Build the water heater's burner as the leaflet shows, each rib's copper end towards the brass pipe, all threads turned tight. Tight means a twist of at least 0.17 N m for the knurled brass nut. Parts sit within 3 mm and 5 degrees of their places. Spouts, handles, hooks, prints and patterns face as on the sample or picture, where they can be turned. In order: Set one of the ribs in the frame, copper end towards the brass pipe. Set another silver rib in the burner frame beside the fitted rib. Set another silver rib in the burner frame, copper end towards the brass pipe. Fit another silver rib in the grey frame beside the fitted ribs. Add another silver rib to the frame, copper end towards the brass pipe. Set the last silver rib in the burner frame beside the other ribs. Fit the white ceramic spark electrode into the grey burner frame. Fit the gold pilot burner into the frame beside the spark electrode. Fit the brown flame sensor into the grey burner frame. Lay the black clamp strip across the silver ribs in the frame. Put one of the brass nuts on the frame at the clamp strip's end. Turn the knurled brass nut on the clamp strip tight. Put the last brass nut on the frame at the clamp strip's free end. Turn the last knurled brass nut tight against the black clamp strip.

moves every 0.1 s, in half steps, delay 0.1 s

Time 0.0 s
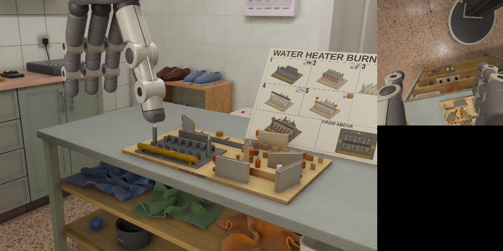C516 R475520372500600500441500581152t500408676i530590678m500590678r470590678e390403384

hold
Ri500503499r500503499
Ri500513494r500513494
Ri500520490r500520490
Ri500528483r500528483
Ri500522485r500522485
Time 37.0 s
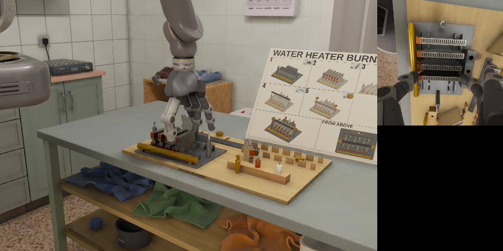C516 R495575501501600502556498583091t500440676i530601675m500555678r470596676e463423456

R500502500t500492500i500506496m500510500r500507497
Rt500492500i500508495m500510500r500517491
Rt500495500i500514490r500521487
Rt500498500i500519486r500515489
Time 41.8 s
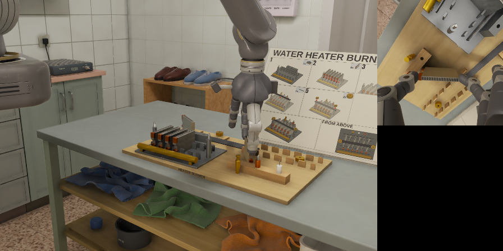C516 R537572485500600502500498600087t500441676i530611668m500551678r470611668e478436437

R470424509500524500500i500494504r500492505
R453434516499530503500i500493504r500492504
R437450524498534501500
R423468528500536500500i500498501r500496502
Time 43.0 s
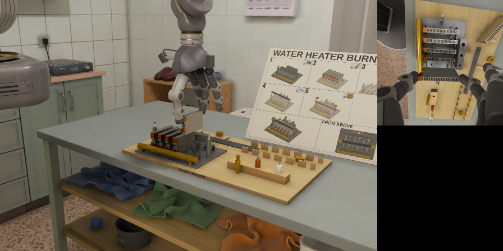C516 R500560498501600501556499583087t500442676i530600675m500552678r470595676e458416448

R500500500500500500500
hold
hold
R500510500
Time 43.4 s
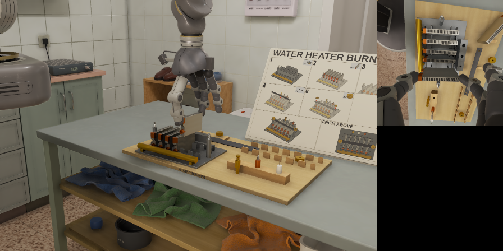C516 R500560498501600501556499583087t500441676i530600675m500552678r470595676e458416448

R500524500501500497500
R501540502
R501546502501500497500
R502540499
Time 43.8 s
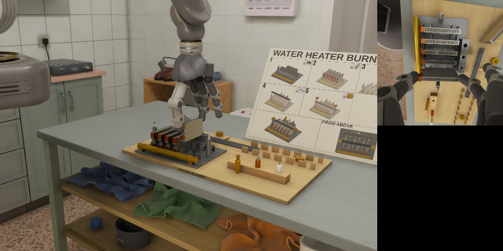C516 R500567498502600502556498583087t500441676i530600675m500552678r470595676e462420451

R499530498502498499500
R500524500
R500520500
R500512500
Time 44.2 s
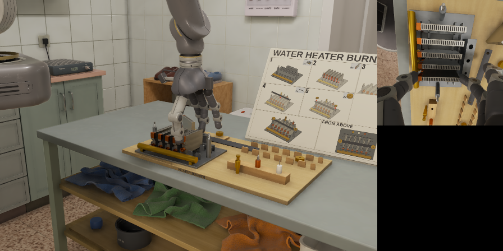C516 R501574498502600502556497583087t500441676i530600675m500552678r470595676e465423453

hold
hold
hold
Rt500511500i500499500m500485499
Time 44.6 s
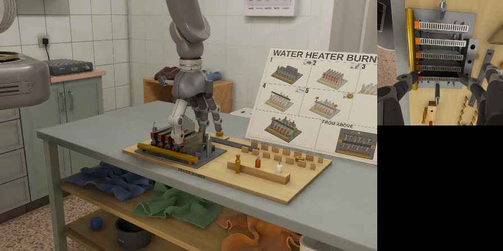C516 R500575498503600502556497583087t500441676i530599675m500552678r470595676e465424453

R500500500t500503500m500495500
Rt500499500i500501500m500501500
Rt500498500i500501500m500502500
Rt500497501m500503500
Rt500497501m500503500
hold
Rt500495500i500511493m500509500r500514493
Rt500495500i500518488m500510500r500517491
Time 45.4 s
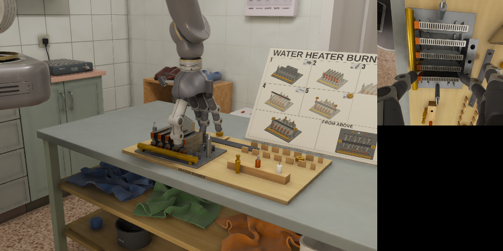C516 R501575498503600502556497583096t500437676i530600675m500556678r470595676e465424453

Ri500518487r500517490
R500496500t500499500i500514490r500516489
R500484500t500500499i500509493r500514490
R499468506500496500500i500505495r500510492
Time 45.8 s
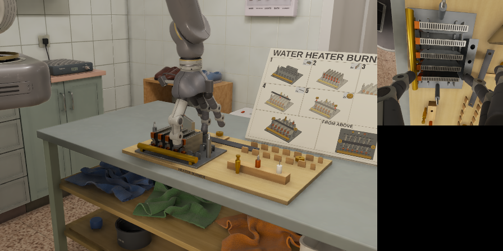C516 R501573498503600502556497583109t500432677i530622659m500565678r470620661e464423453

R498454527500484500500t500500499i500502498
R498448556498468501500t500501500i500502498m500497500
R495460589497448502500t500501500
R492478614497432502500t500506501i500502498m500491501r500500499
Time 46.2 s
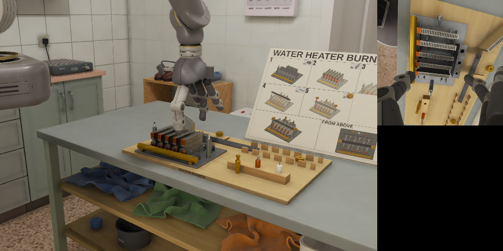C516 R500564507502600502539497592108t500433676i530621660m500564678r470622659e462421454

R491492624497426502500t500502500i500503497m500497500r500502498
R491500624498426501500t500506500i500501499m500491500r500501499
R493510616500436500500t500500499i500505496m500503500r500503497
R493518601499448498500m500504500r500505496
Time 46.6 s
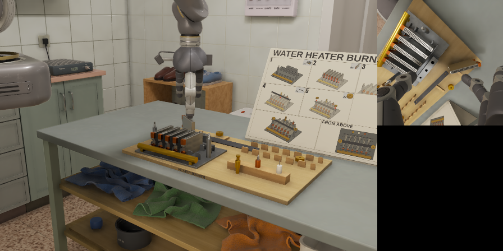C516 R498563534499600500484500599096t500437676i530620661m500557678r470620661e468432467

R495524567499468498500e517544541
R497524533502486499500t500499500
R499514510r500504496
hold
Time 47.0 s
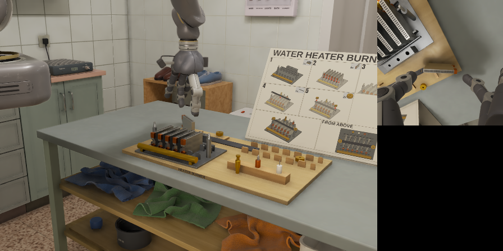C516 R497568547500600500464500593103t500436676i530625657m500562678r470623659e471439473

R500500500
R502500499500500500500r500504496
hold
hold
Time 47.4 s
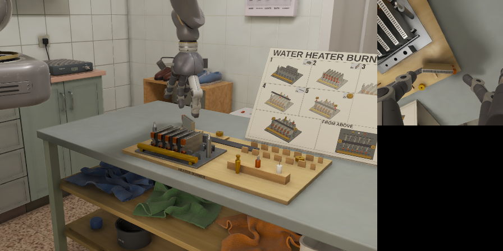C516 R498568547500600500464500593103t500436676i530625657m500562678r470621660e471439473

R499508498
R499516498
R500526500
R500532500
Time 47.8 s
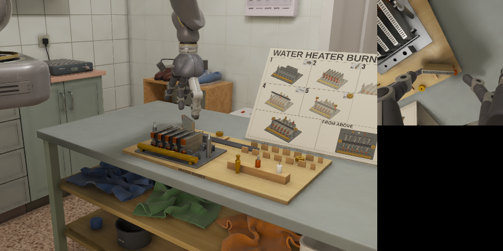C516 R497570547500600500464500593103t500435676i530625657m500562678r470622660e472441474

R499530498
R500520500t500505500m500497499r500503497
R500508500m500496499
Rt500505500m500496500
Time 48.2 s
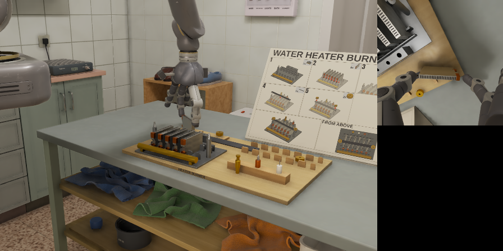C516 R497576547500600500464500593099t500437676i530625657m500560678r470621660e473444476

Rm500494500
Rm500494500
Rt500502500m500495500
Rt500503500m500499500
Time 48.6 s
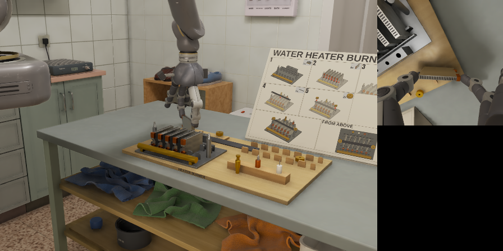C516 R497576547500600500464500593090t500441676i530624657m500554678r470621661e473444476

Rt500501500i500499501m500496500
Rt500506501i500496503m500488500r500501499
Rt500511500i500493506m500481498r500497503
R500498500t500512500i500493506m500481498r500493505
R500486500t500514500i500492506m500480498r500492506
R500468500502504499500i500492506r500492506
R501446494502528499500i500492506r500492505
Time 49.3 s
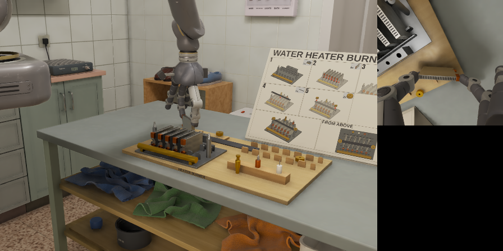C516 R497574547500600500464500593087t500441676i530615665m500552678r470613667e472441475

R502432489500554500500i500492505
R503438482498572501500i500492505r500497502
R503450472499584503500r500495503
R505462466501588502500i500493504r500494503
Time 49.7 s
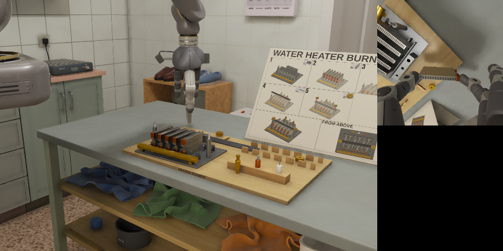C516 R498561544500600500509500600087t500442676i530606671m500552678r470607671e465431471

R507472462500586500500t500513499r500497502
R506480461498586501500r500498501e477472486
R507484462498586501500i500497501r500497501e478476488
R508490460500586500500r500499500e477476493
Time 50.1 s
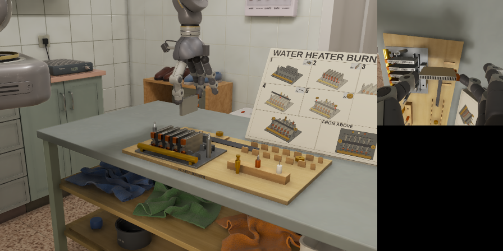C516 R499555536500600500570500572087t500442676i530600674m500552678r470602674e459424469

R506494461500586500500i500498501r500498501e478478495
R505494463500586500500i500496501r500497501e479482497
R504496462498586501500e478484500
R506498461498586501500e479486501
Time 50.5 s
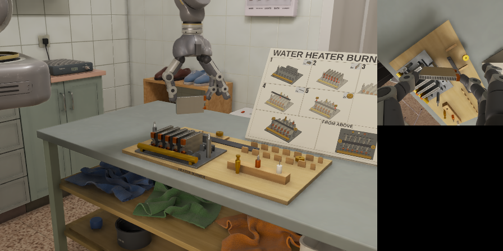C516 R500554527500600500599500512087t500442676i530596676m500552678r470598675e454419468

R507500462500586500500r500498501e481486500
R507500462499586498500e481486500
R506498461499586498500
R506498461500586500500
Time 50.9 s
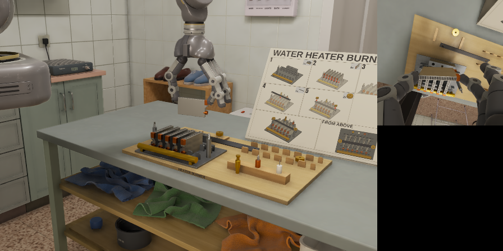C516 R502553517500600500580500440087t500442676i530594676m500553678r470595676e450416468

R506500461500588500500
R506500458500588500500
R505502456500586500500
R507504455499586498500
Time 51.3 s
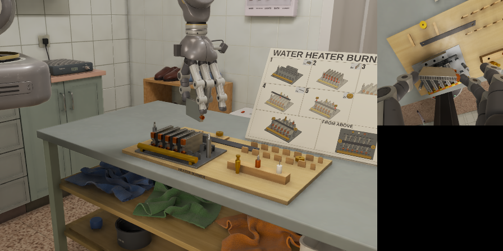C516 R503554509500600500531500405087t500442676i530594676m500552678r470595676e446414469

R509506451499586498500
R507512448500586500500
R508518445500582500500
R508524460500558500500e509506504
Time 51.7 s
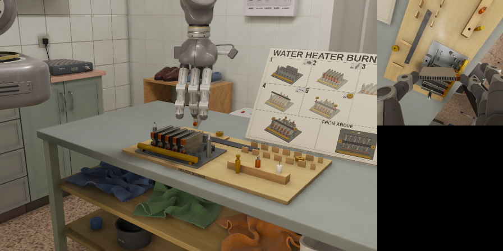C516 R505556498500600500465500406087t500442676i530594676m500552678r470595676e444414470

R503524479500534500500e514510503
R501516490497516499500e508508505
Re502502503
hold
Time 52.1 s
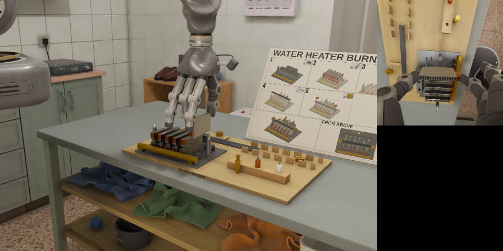C516 R506560493500600500444500417087t500442676i530594676m500552678r470595676e446415470

hold
R500510500501500502500
R501524502
R503538501
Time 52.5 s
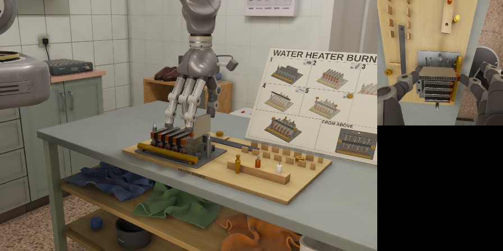C516 R506562493500600500444500417087t500442676i530594676m500552678r470595676e448417471

R501546502501498502500
R500542500
R500532500500500500500
R499524498
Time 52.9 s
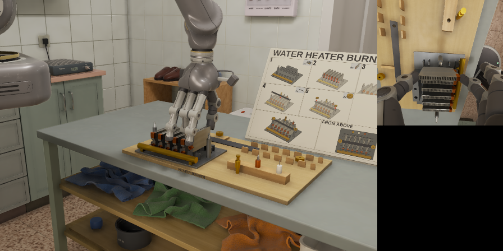C516 R506571494499600500444499417087t500442676i530594676m500553678r470595676e454422474

R500520500
hold
R500502500
hold
